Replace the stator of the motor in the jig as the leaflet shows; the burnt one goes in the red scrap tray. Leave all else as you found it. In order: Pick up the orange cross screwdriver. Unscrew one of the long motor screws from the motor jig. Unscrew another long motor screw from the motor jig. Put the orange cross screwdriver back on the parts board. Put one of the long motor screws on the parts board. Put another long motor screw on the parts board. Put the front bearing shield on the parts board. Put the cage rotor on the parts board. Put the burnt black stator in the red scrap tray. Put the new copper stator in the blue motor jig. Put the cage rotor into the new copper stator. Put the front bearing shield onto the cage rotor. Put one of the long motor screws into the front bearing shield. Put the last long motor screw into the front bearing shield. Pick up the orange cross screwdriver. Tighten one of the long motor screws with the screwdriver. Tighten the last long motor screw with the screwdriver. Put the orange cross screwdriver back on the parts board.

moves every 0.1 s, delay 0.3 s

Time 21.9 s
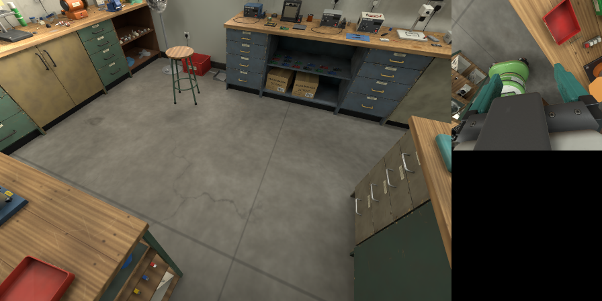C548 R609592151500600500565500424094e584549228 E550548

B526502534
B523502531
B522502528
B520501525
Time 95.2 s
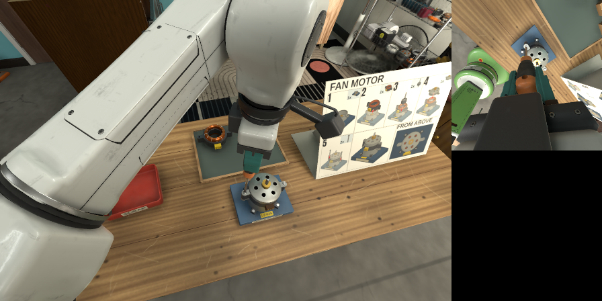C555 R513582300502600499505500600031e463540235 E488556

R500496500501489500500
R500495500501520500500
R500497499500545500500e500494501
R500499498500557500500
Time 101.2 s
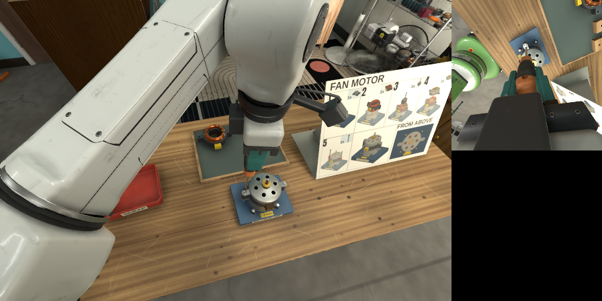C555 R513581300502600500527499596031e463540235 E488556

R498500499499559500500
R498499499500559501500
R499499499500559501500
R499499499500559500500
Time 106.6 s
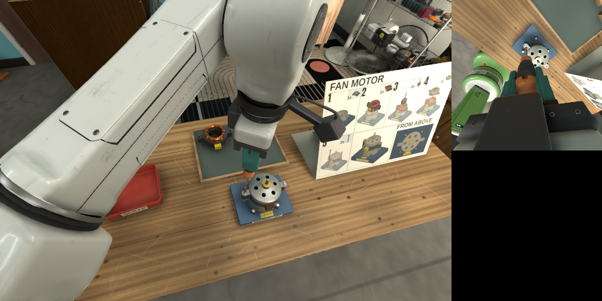C555 R513581299502600499546500589031e463540235 E488556

R498499499500559500500
R498499500500559500500
R498499500500560500500
R499500501500560500500
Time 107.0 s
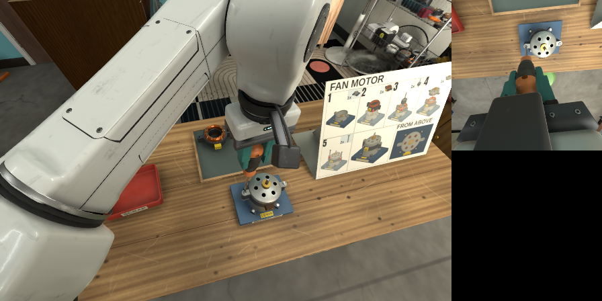C555 R512581299501600498597500524031e463540236 E488556

R499500501500559500500
R499500501500559500500
R499499501501559500500
R499499501501559500500
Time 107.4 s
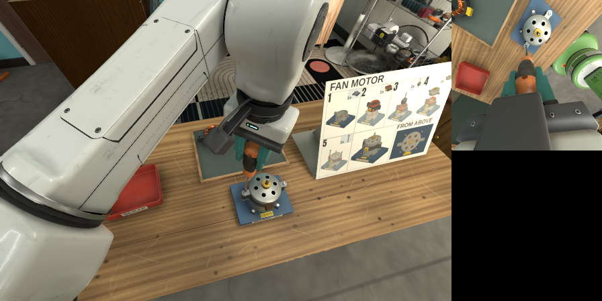C555 R511581299499600499581500442031e463540235 E488556

R500499502500559500500
R500500502500559500500
R501500502501559500500
R501499501501560500500
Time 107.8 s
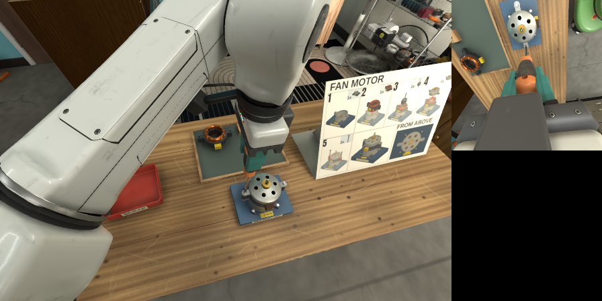C555 R511581300499600500509500400031e463540235 E488556

R502500501500556500500
R501503500500535500500
R501506500500514500500
R500504500
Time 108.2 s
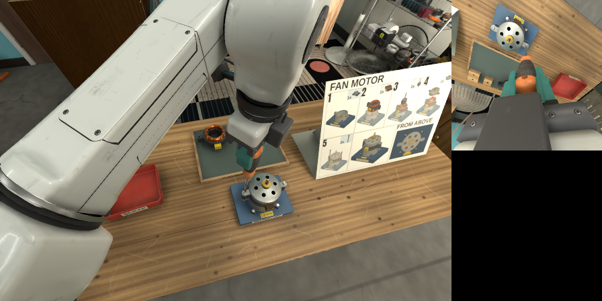C555 R511581300499600501431500428031e463540235 E488556

hold
hold
hold
R500502499500475500500e500496500
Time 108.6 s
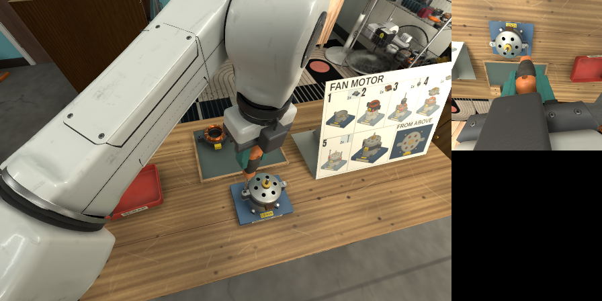C555 R511582300500600501411500454031e463541235 E488556

R499502499500452500500
R499502498500441500500e500501499
R499502498500440500500
R500502498500440500500e501503501
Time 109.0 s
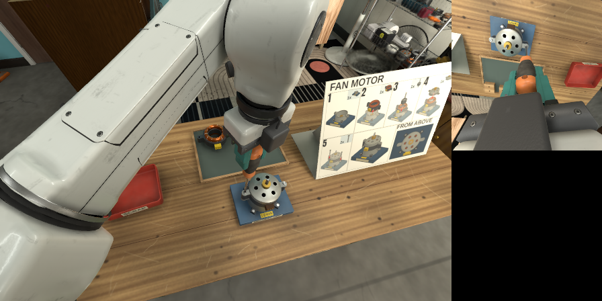C555 R511582300499600501424500435031e463540235 E488556

R500502498500440500500e500498500
R501502499500439500500e500496501
R501502499500439500500
R501502499500440500500
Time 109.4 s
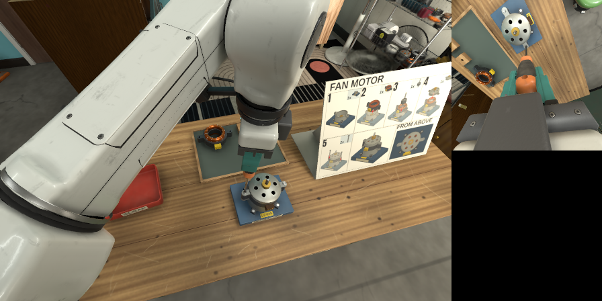C555 R511582300499600500509500400031e463540235 E488556

R501502499500440500500e500505499
R501502499500439500500e498496497
R502502499500439500500
R502502500500440500500e500503499
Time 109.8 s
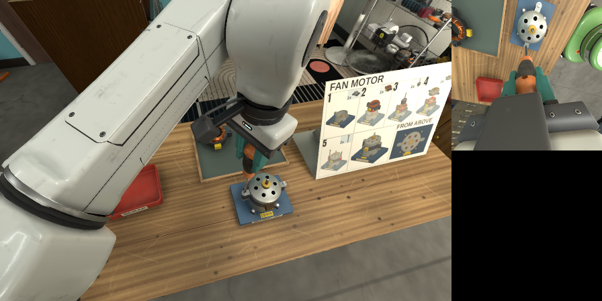C555 R511582299499600499574500433031e463541235 E488556

R502502500500440500500
R502502501500439500500e500499500
R502502501500439500500e499496499
R501502501500440500500
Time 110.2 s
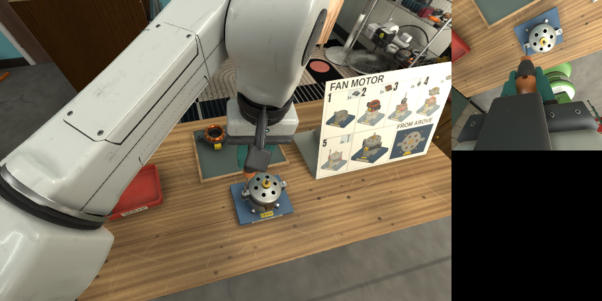C555 R512582299501600498597500523031e463541235 E488556

R501502501501440500500e501504499
R501502502500440500500
R500502502500439500500e501504500
R500502502500439500500e499497498
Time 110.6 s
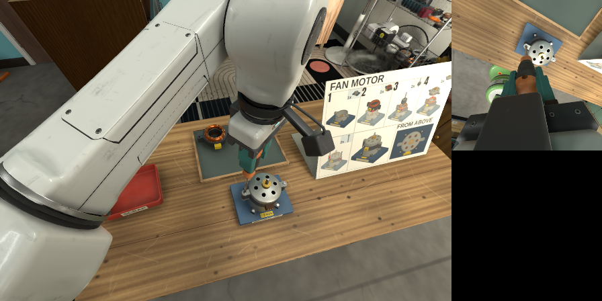C555 R513582299502600499546500589031e463540235 E488556

R500501502501443500500
R500499501500464500500
R500496501500489500500
R500495499501520500500
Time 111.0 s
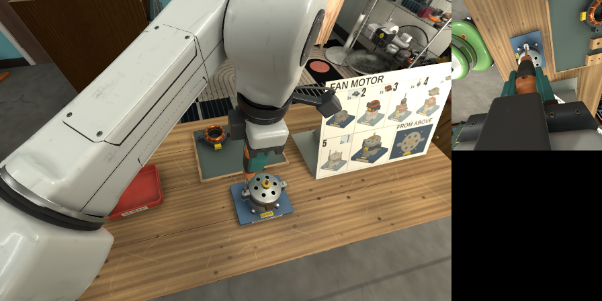C555 R513582300502600500465500594031e463540235 E488556

R501497498501545501500
R500499498500557501500
R500499498499559500500
R500499498500559500500
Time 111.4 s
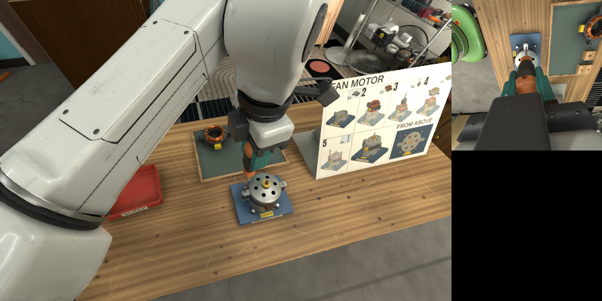C555 R513581300502600501474500597031e463540235 E488556

R500500498500559500500
R499500499500559500500
R498500499500559500500
R498499499500559500500
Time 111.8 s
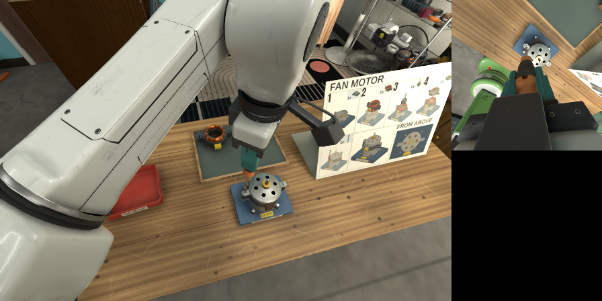C555 R513581299501600500555500583031e463540235 E488556

R499499499500559501500
R499499500500559501500
R498500500500559500500
R498500501500559500500
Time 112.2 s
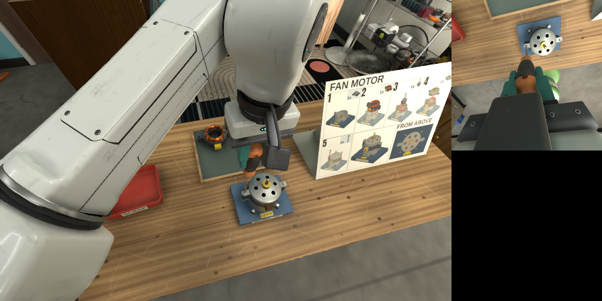C555 R512581299501600498599500513031e463540235 E488556

R499500501500560500500
R499499501500560500500
R499499501500559500500
R499499502501559500500
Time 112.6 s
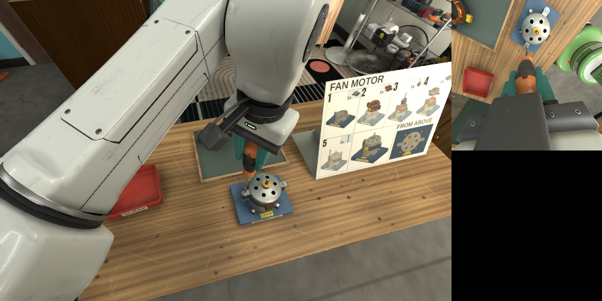C555 R511581299499600499567500426031e463540236 E488556

R500500502501559500500
R500500501500559500500
R501499501500559500500
R501499502500559500500
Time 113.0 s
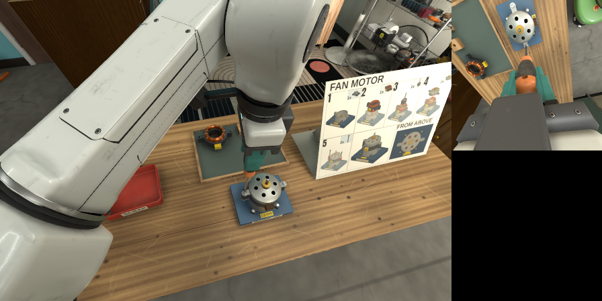C555 R511581300499600501488500401031e463540235 E488556

R502500501500556500500
R501503501500536500500
R501506500e500500499
R500505500500502500500
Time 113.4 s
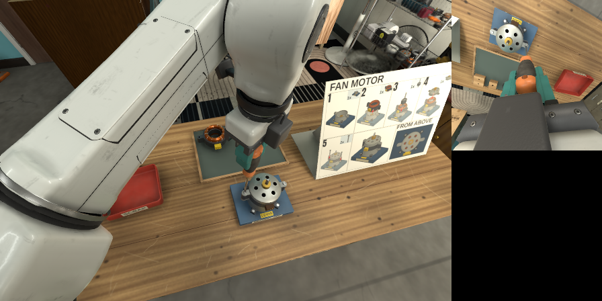C555 R511581300499600501424500435031e463540235 E488556

hold
hold
R499502499500477500500
R499501499500453500500
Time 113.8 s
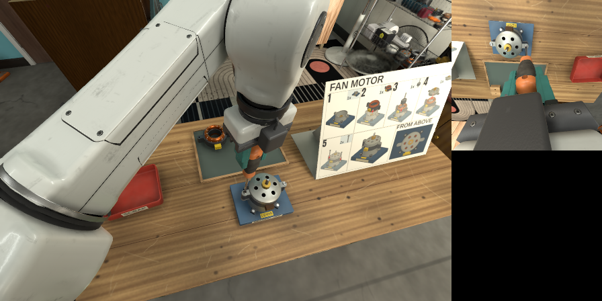C555 R511582301499600501412500453031e463540235 E488556

R499501498500442500500e500505499
R499501498500442500500e499494499
R500501498500442500500
R500501498500441500500
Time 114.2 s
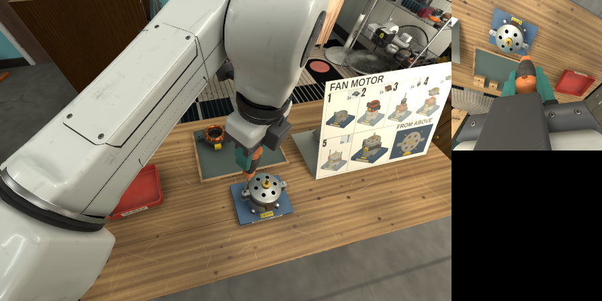C555 R511582300499600501438500421031e463541235 E488556

R501501498500441500500e501504501
R501501498500441500500
R501501499500441500500e500499500
R501501499500441500500e499496499
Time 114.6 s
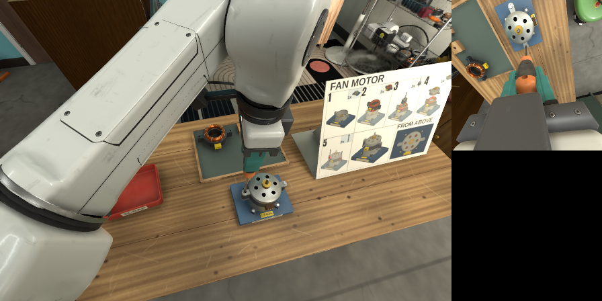C555 R511581299499600500527500404031e463540235 E488556

R501501499500441500500
R502501499500442500500e501503501
R502501500500442500500
R502501500500442500500e499496499
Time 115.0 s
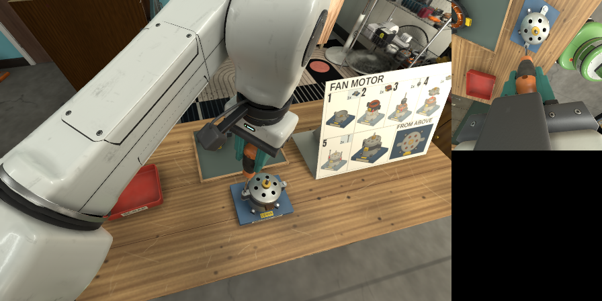C555 R511582299499600499584500446031e463540235 E488556

R502501500500442500500
R502501500500442500500e499500498
R501501501500442500500
R501501501500445500500
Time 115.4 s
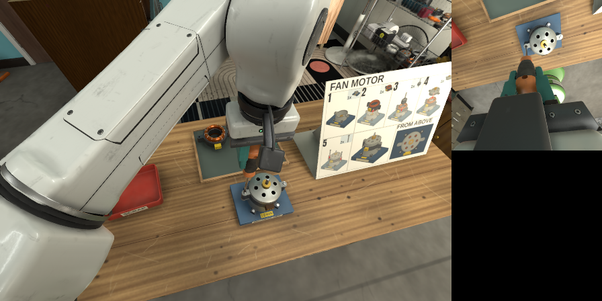C555 R512581299500600498597500526031e463540235 E488556

R501501501500464500500
hold
hold
hold
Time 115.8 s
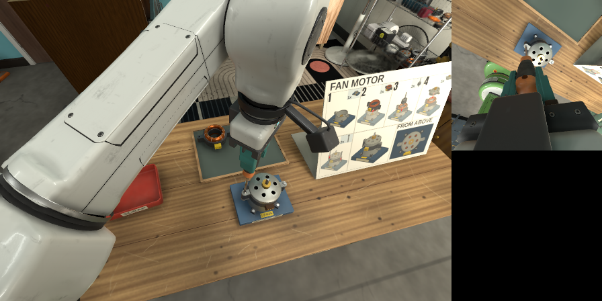C555 R513581299501600499547500588031e463541235 E488556

R500488501500501499500
R500478503501505499500e500493504
R503482510502518497500
R507494517503531495500e503498511
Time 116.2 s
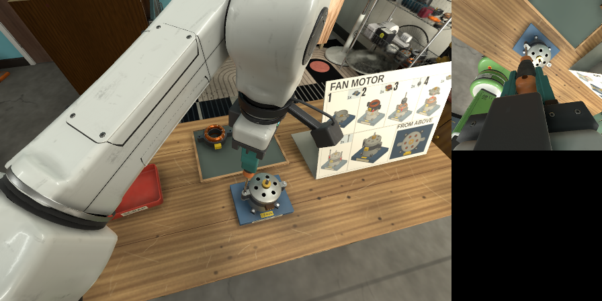C555 R513581299502600499546500589031e464541235 E488556

R509502522504539494500e503498512
R510505524506543494500e503497512
R510506526508545493500e504500512
R510506526509545494500e504502512
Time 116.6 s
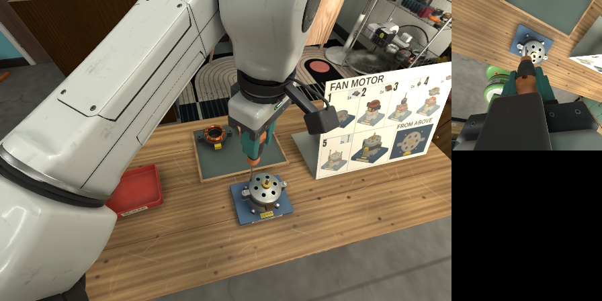C555 R514576304507600501571494571031e464540238 E488556

R509506525510544494500e506507514
R510506525511544495500
R510506525513544495500
R510506525514544495500
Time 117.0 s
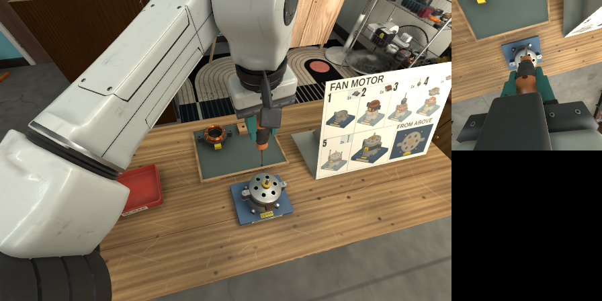C555 R518579315518598504597482513031e466539244 E488556

R510506525515543495500e509511515
R510506525516542496500
R509508524517540497500
R507511522516537497500
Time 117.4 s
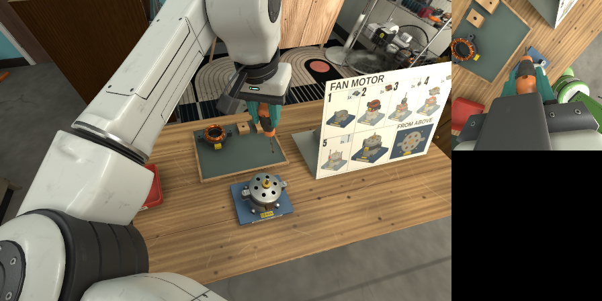C555 R523582327530595507579479443031e470547252 E488556

R505514517514530498500
R502518513511522498500
R498528507507514499500
R495538503504508499500
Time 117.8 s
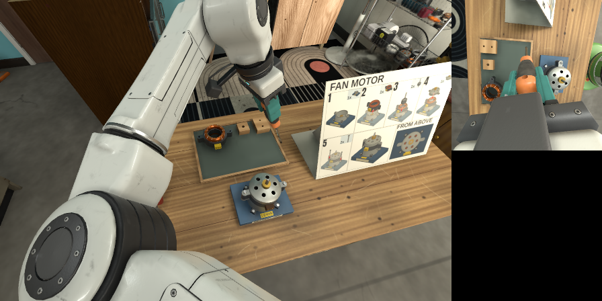C555 R526585336538592509542491410031e473551256 E488556

R494537500502504500500
R494531499
R490523497500500503500
R483519496499499504500
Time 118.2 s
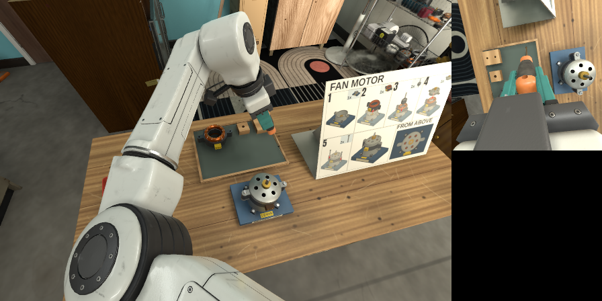C555 R525600338541590510524500403031e476562255 E488556

R477517494499500506500
R473520493498500509500
R472524493497500512500
R474526494496499513500
